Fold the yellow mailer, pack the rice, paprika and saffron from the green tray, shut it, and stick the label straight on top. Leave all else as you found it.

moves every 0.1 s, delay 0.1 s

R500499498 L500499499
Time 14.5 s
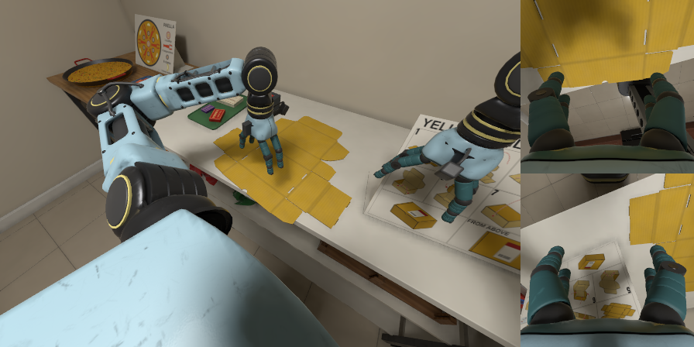C551 R574573302500600500437500578112t519434631i519566631m481566631r481434631e588528228 L495588343500600500563500422112t519566631i519434631m481434631r481566631e421551338 E551551

B500503501
B500510503
R499500500 B500519505
B499528508
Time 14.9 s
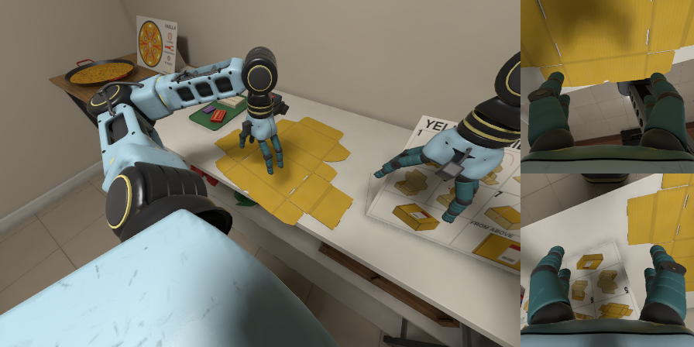C551 R574572303500600500437500578112t519434631i519566631m481566631r481434631e588528228 L495588344500600500563500422112t519566631i519434631m481434631r481566631e421551338 E551551

L497501501 B499537511
B499544514
B499550515
B499555516
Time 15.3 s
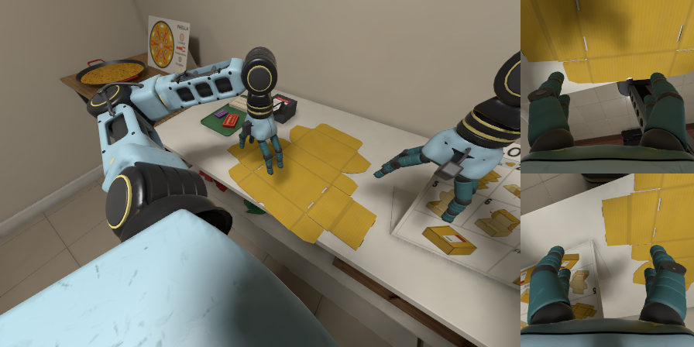C551 R574573303500600500437500578112t519434631i519566631m481566631r481434631e588529228 L495588343500600500563500422112t519566631i519434631m481434631r481566631e420551338 E551551

B499558517
B498560518
B498560518
B499558517
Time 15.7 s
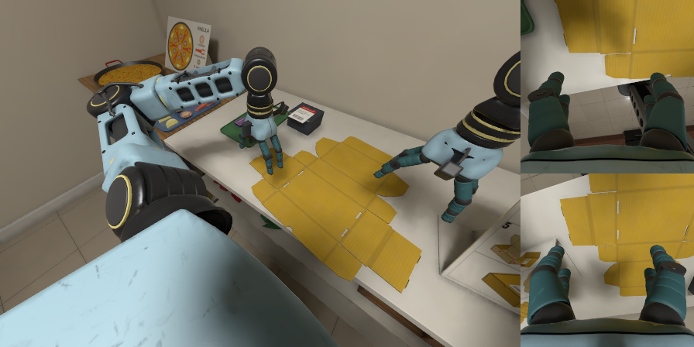C551 R574573302500600500437500578112t519434631i519566631m481566631r481434631e590528224 L495588343500600500563500422112t519566631i519434631m481434631r481566631e423551335 E551551

B499554516
B499550514
B499544513
B499536511
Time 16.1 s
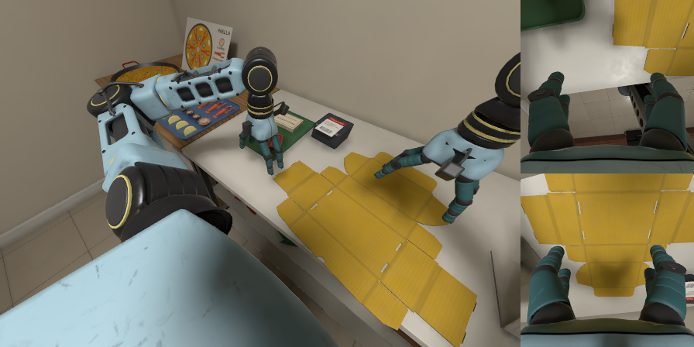C551 R574573302500600500437500578112t519434631i519566631m481566631r481434631e589528227 L495588343500600500563500422112t519566631i519434631m481434631r481566631e421551337 E551551

B500527508
B500518505
B500509503
hold
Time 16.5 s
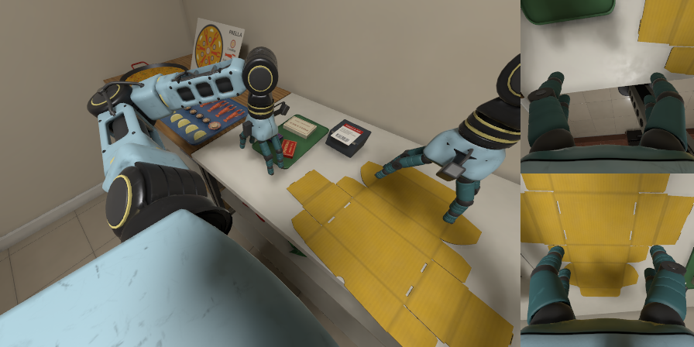C551 R575573302500600500437500578112t519434631i519566631m481566631r481434631e589529226 L495588343500600500563500422112t519566631i519434631m481434631r481566631e422551337 E551551

hold
hold
hold
hold
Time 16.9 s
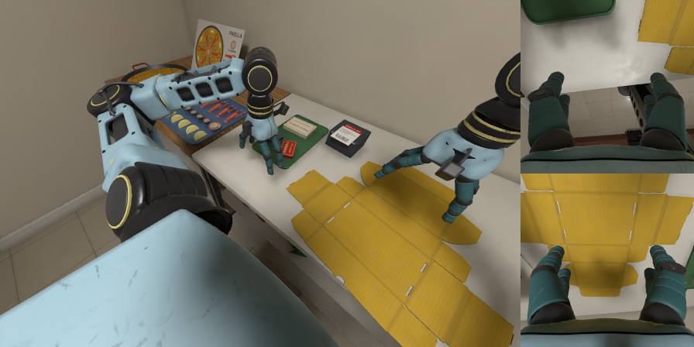C551 R574573302500600500437500578112t519434631i519566631m481566631r481434631e588529228 L495588343500600500563500422112t519566631i519434631m481434631r481566631e421551338 E551551

E489500
E465500
E433499
E400499
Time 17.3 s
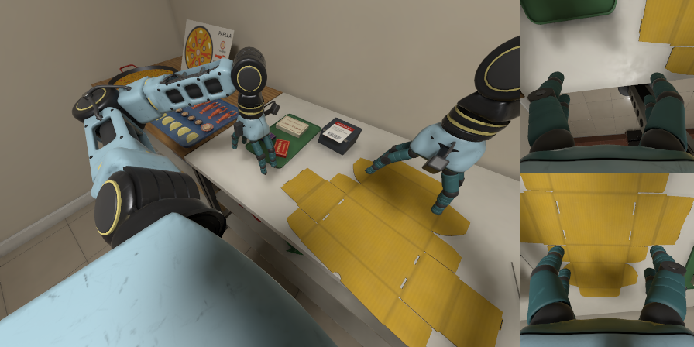C551 R569573309500600500431500573112t519434631i519566631m481566631r481434631e588529235 L486588343500600500569500427112t519566631i519434631m481434631r481566631e413551331 E546551

E375499
E360499
E359499
E372499
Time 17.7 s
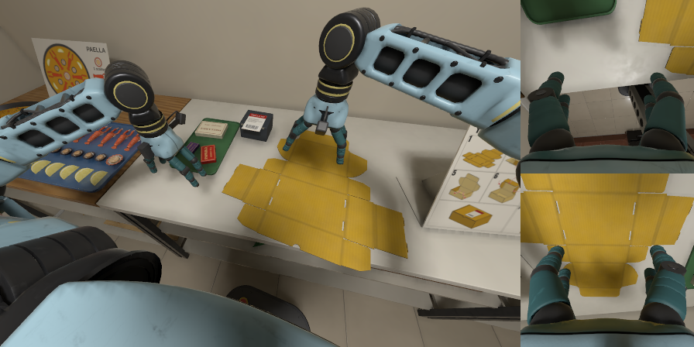C551 R520573336500600500404500528112t519434631i519566631m481566631r481434631e575529283 L432588323500600500596500472112t519566631i519434631m481434631r481566631e374551276 E516551

E397499
E432499
hold
hold
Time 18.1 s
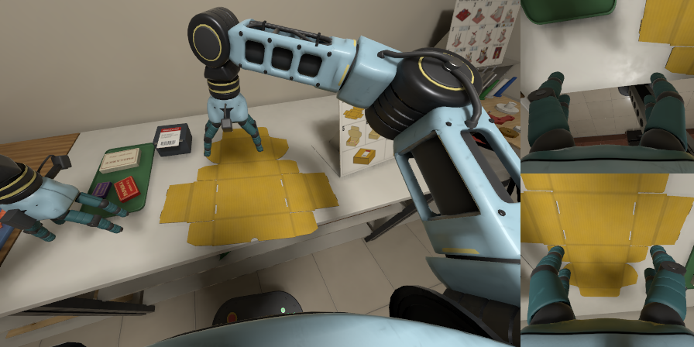C550 R474573337500600500401500484112t519434631i519566631m481566631r481434631e546529312 L399588288500600500599500516112t519566631i519434631m481434631r481566631e368551221 E491550

hold
hold
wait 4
L501500500500499499500
L500500501501499497500
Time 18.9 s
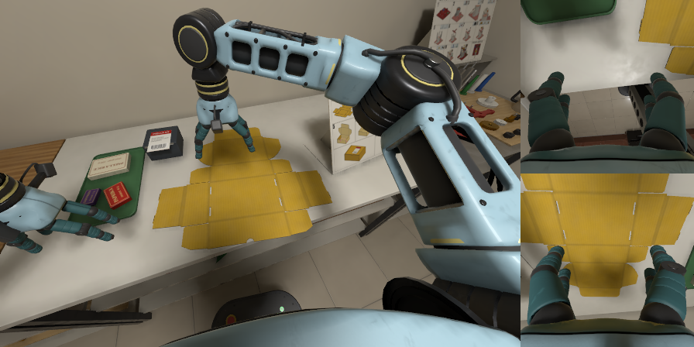C550 R472573337500600500402500482112t519434631i519566631m481566631r481434631e545529313 L399588286500600500598500518112t519566631i519434631m481434631r481566631e368551219 E490550

L499501503501498495500
L498502505501497492500
Re498500500 L498504507502496489500e501510497
L498505510503495487500e502515498
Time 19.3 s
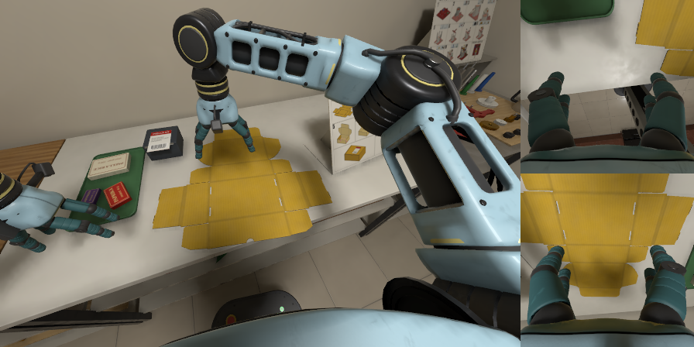C550 R472573337500600500402500482112t519434631i519566631m481566631r481434631e545529313 L398589288507600501598493520112t519566631i519434631m481434631r481566631e368552218 E490550

L499506513504495484500e501517497
L500507516504495482500e502520502
L502509519505495480500e502521502
L506508524506496479500e503525509
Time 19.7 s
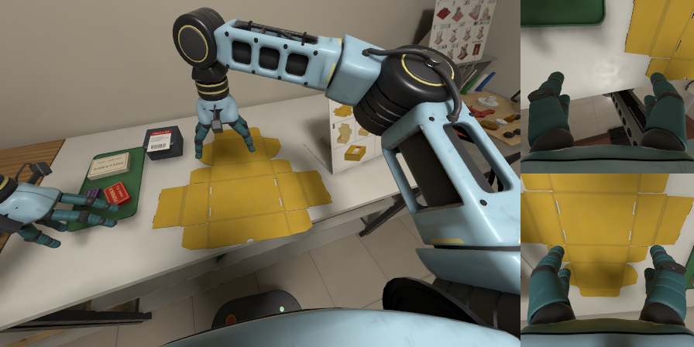C550 R472573337500600500402500482112t519434631i519566631m481566631r481434631e545529313 L398592294529595506592470526112t519566631i519434631m481434631r481566631e369559218 E490550

L510509529507497478500e503526512
L514508534508499477500e504527519
L519507538508500477500e504525523
L523505542509501479500e505523530
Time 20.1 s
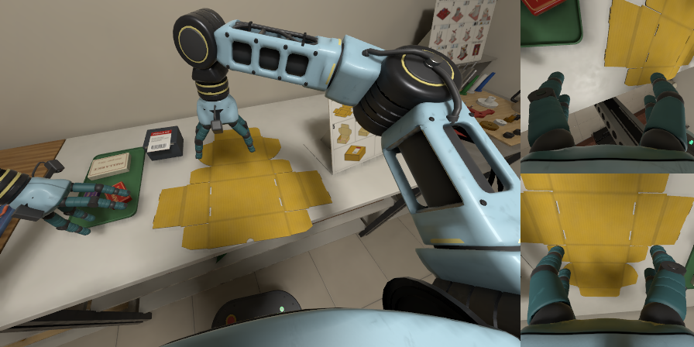C550 R472573337500600500402500482112t519434631i519566631m481566631r481434631e545529313 L401594303550585513582448525112t519566631i519434631m481434631r481566631e369566221 E490550

L527503545509502481500e505518534
L531501546508503483500e506513538
L533499547508504485500e506506541
L533497546507505489500e506498542
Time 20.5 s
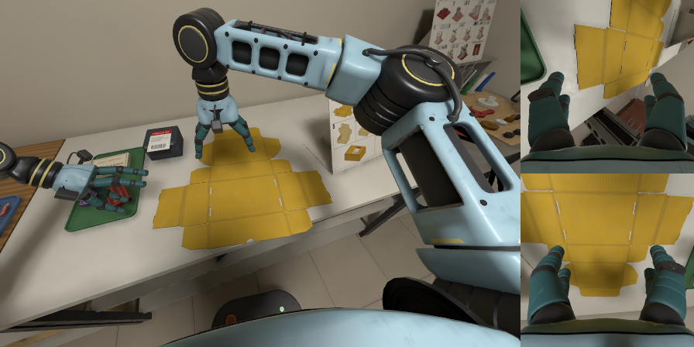C550 R473573336500600500402500482112t519434631i519566631m481566631r481434631e545529313 L411595318569571517568429518112t519566631i519434631m481434631r481566631e371572232 E490550

L532495545507505492500e507493543
L529493542507504496500e507487541
L525492539507503499500e507483538
L521491536507502502500e507479534
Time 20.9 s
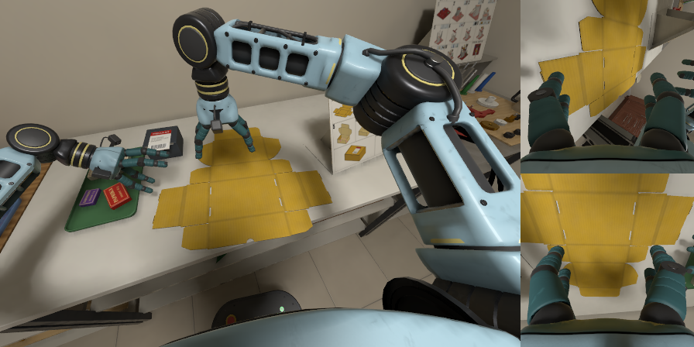C550 R472573336500600500402500482112t519434631i519566631m481566631r481434631e545528313 L421594334576563517562422508112t519566631i519434631m481434631r481566631e374571247 E490550

L516491533506502504500e508478531
L511490530506501505500e507475526
L506491526505500506500e507476523
L503491521505499506500e505478516
